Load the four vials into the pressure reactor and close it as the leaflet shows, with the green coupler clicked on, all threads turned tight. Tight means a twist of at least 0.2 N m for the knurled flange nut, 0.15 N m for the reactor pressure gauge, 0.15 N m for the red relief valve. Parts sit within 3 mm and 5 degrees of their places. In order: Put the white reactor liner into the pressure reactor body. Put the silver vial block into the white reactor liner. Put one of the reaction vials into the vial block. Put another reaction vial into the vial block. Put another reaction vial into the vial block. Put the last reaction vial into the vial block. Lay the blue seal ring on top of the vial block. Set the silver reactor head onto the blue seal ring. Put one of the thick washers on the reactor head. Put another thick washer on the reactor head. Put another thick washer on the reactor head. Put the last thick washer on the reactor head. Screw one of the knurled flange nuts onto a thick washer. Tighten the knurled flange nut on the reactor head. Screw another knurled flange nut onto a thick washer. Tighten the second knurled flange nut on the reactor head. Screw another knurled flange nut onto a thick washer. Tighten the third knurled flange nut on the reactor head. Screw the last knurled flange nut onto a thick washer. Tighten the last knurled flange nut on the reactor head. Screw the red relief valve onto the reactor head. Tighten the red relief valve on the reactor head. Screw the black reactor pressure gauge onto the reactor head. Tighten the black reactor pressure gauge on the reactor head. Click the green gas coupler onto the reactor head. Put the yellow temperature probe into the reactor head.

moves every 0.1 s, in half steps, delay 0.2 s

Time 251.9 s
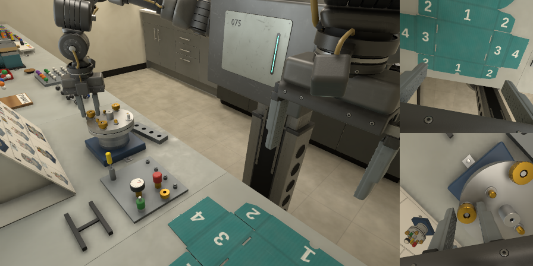C532 R416597430500600500588500548031e416504486 L538551314500600500435500576110e600467319

R500500500500370500500
R500500500500370500500
R500500500500370500500e497506503
R500500500500370500500
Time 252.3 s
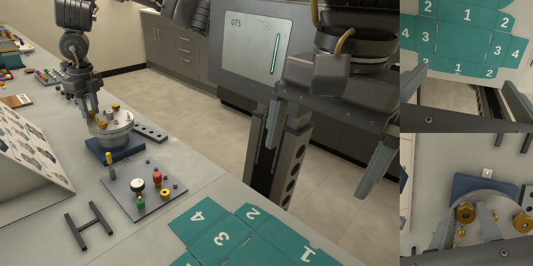C532 R416597430500600500517500599031e417501485 L538550314500600500435500576110e600467319

R500500500500370500500
R500498500500370500500
R500498500500370500500e499502504
R500500500499370499500
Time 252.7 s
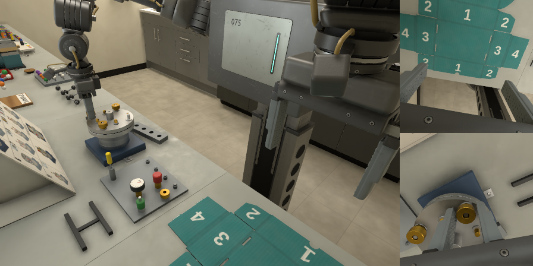C532 R416597430500600500434500575031e417502485 L538550314500600500435500576110e600467319

R500502500499370499500
R500500500500372500500
R500498500499370501500e501500499
R501498501500370500500
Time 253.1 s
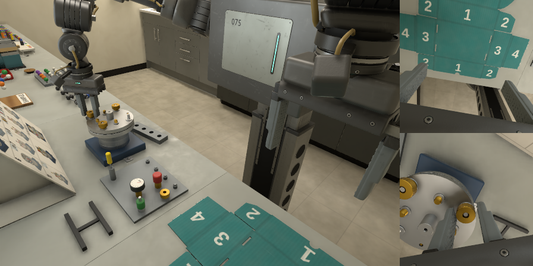C532 R416597430500600500400500506031e416502486 L538551314500600500435500576110e600467319

R501500501500370500500
R500500500500370500500
R500500500500380500500
R500500500500420500500
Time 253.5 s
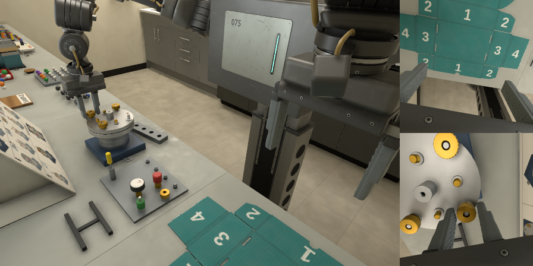C532 R416597430500600500433500426031e417502486 L538550314500600500435500576110e600467319

R500500500500464500500
hold
hold
R500500500500502500469
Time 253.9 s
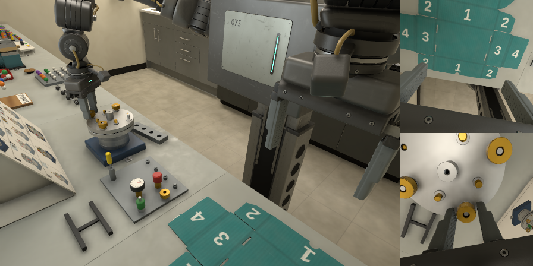C532 R416597430500600500485500401031e417501485 L538550314500600500435500576110e600467319

hold
hold
hold
R501500501500508500500
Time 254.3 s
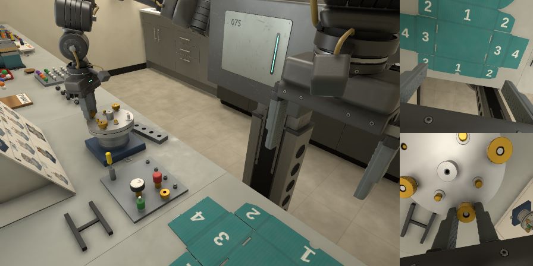C532 R416597430500600500484500401024e417501485 L538550314500600500435500576110e600467319

R501500501500550500500
R501500501500596500500
R500500500500622500500e497508503
R500500500500628500500
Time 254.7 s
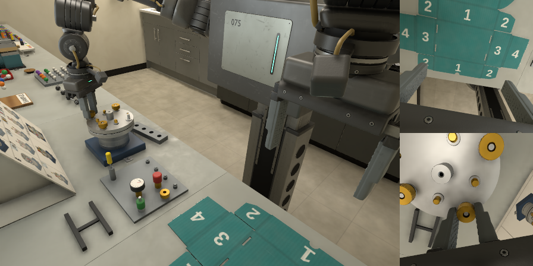C532 R416597430500600500454500411024e417502486 L538551314500600500435500576110e600467319

R500500500500630500500
R500500500500630500500
R500500500500630500500e497510503
R499500499500632500500
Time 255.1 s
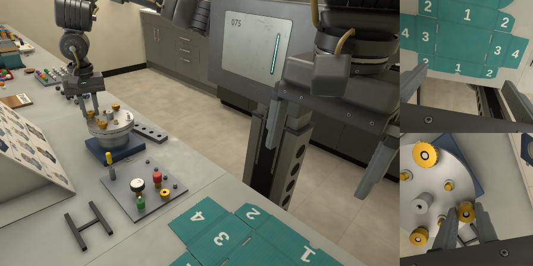C532 R416597430500600500402500479024e416504487 L538550314500600500435500576110e600467319

R499500499500630500500
R499500499500630500500e496510504
R497500500500630500500
R497500500500630500500e499502501
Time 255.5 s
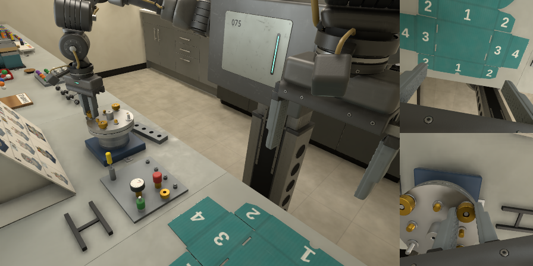C532 R416597430500600500416500555024e415506487 L538550314500600500435500576110e600467319

R497500500500630500500e503492497
R497500500500632500500
R497500500500630500500e499504504
R497500500500630500500
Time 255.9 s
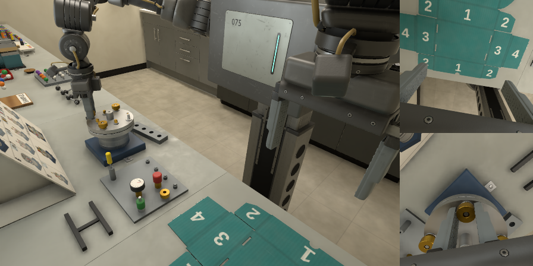C532 R416597430500600500490500600024e415507487 L538551314500600500435500576110e600467319

R496500502500630500500e501492501
R497500503500632500500e503488500
R497500503500632500500
R497500503500630500500e499506504
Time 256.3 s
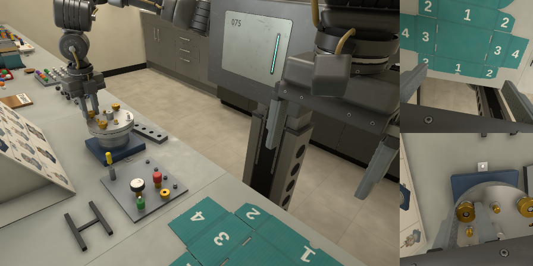C532 R416597430500600500572500570024e415507487 L538550314500600500435500576110e600467319

R497500503500628500500
R497500503500628500500e503492497
R500500503500630500500
R500500503500622500510e501496499
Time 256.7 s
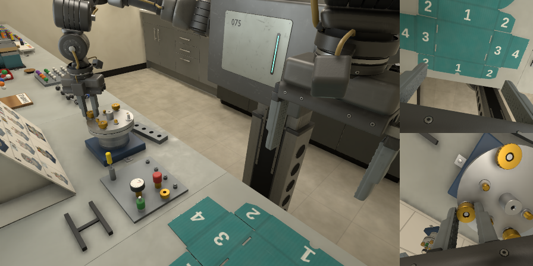C532 R416597430500600500599500487024e415507487 L538551314500600500435500576110e600467319

R500500503500580500507
R500500503500534500500
hold
R500500500500492500500
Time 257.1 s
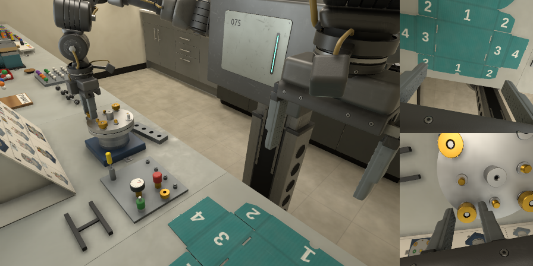C532 R416597430500600500568500427031e415507487 L538550314500600500435500576110e600467319

R500500500500450500500
R500500500500404500500
R500500500500376500500e504486496
R500500500500370500500
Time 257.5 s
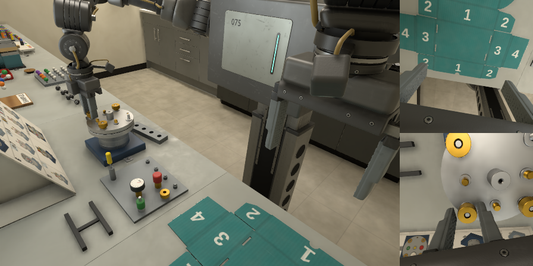C532 R416597430500600500587500451031e415507488 L538551314500600500435500576110e600467319

R500498500500368500500
R500498500500370500500e504486496
R500500500500370500500
R500500500499368501500
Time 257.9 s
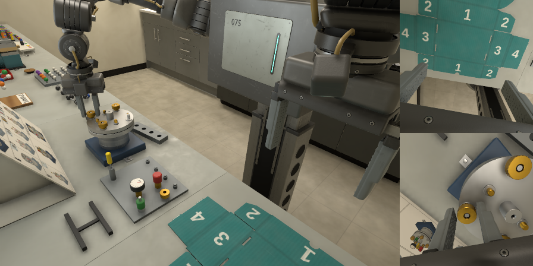C532 R416597430500600500593500538031e416504487 L538550314500600500435500576110e600467319

R501500501499370501500e505486494
R500498500499370501500e501498499
R500498500500372500500
R500500500500372500500
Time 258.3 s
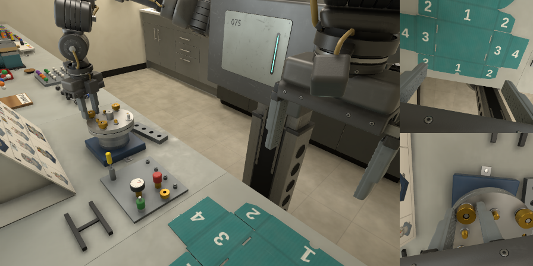C532 R416597430500600500538500592031e417502486 L538550314500600500435500576110e600467319

R500500500500370500500
R500500500499368501500
R501500501500370500500e499506501
R500500500500370500500
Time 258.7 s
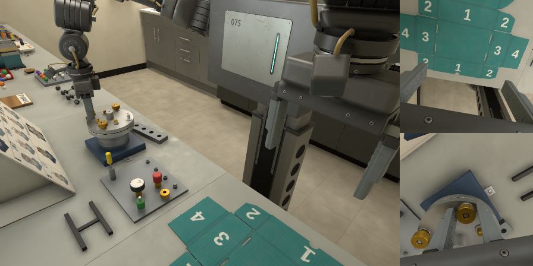C532 R416597430500600500443500582031e417501486 L538550314500600500435500576110e600467319

R500500500500370500500
R499500499499370501500
R500500500500370500500e497506503
R501500501500370500500
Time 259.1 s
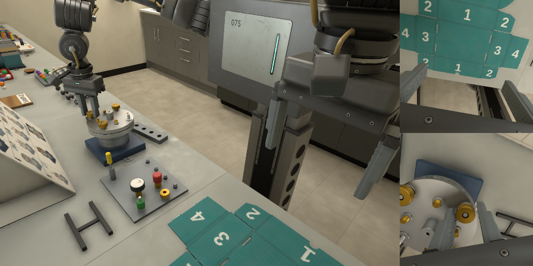C532 R416597430500600500402500517031e417502486 L538550314500600500435500576110e600467319

R501500501500370500500
R500500500500370500500
R500498500500370500500e500502497
R500498500500380500469
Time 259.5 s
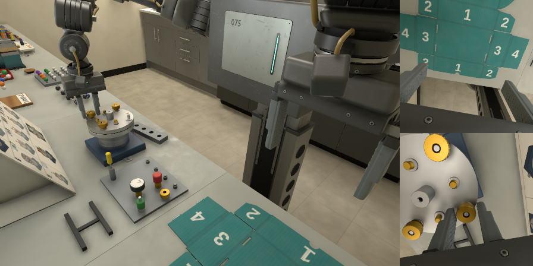C532 R416597430500600500433500425031e417502486 L538550314500600500435500576110e600467319

R500500500500420500500
R500500500500466500500
hold
R500500500500508500500
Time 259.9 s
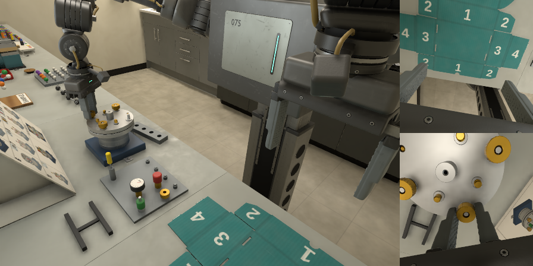C532 R416597430500600500484500401025e417502486 L538550314500600500435500576110e600467319

R500500500500550500500
R500500500500596500500
R500500500500624500500
R500500500500628500500e496510507
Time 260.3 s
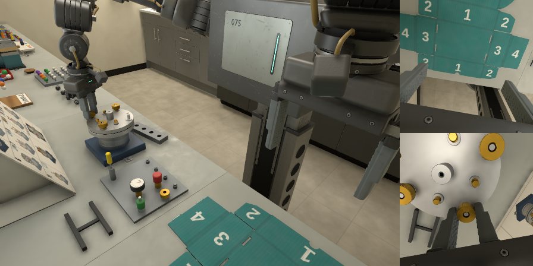C532 R416597430500600500454500411025e416504486 L538550314500600500435500576110e600467319

R500500500500630500500
R500500500500630500500
R500500500500630500500e497510503
R500500500500630500500
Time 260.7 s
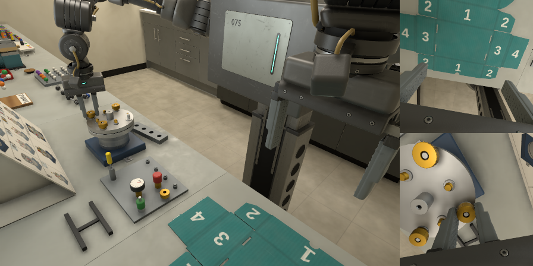C532 R416597430500600500405500469025e416505487 L538550314500600500435500576110e600467319

R499500499500630500500e499506501
R499500499500630500500e501492499
R497500500500630500500
R497500500500630500500e500500500
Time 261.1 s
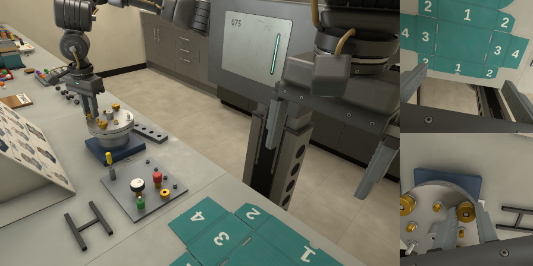C532 R416597430500600500416500555025e415508487 L538550314500600500435500576110e600467319

R497500500500632500500
R497500500500630500500e499502504
R497500500500628500500e503490497
R497500500500630500500
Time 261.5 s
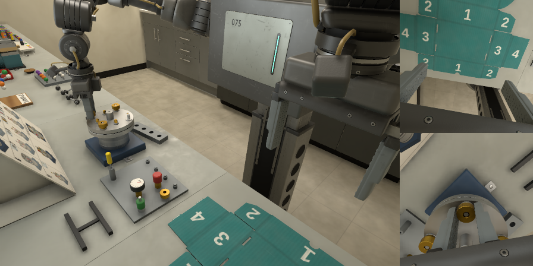C532 R416597430500600500502500600025e415508487 L538550314500600500435500576110e600467319

R496500502500632500500e500500503
R497500503500630500500
R497500503500630500500e501494499
R497500503500630500500e503488500
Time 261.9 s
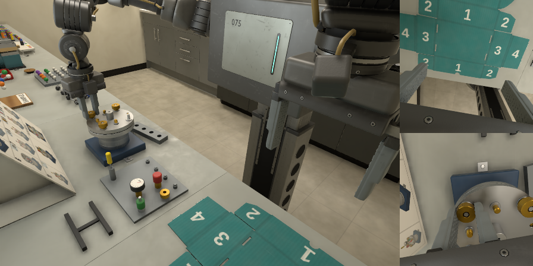C532 R416597430500600500572500569025e415507487 L538551314500600500435500576110e600467319

R500500500500630500500
R499500499500628500500
R499500499500610500500
R497500500500588500500e499504501
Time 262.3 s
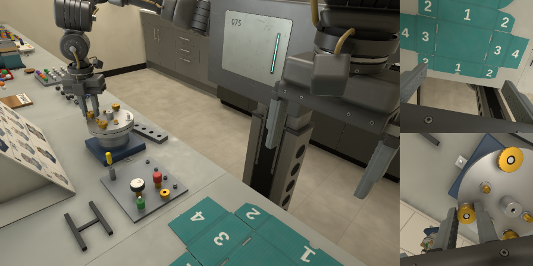C532 R416597430500600500598500479025e415507487 L538550314500600500435500576110e600467319

R499500501500560500500
R499500501500536500500
hold
hold
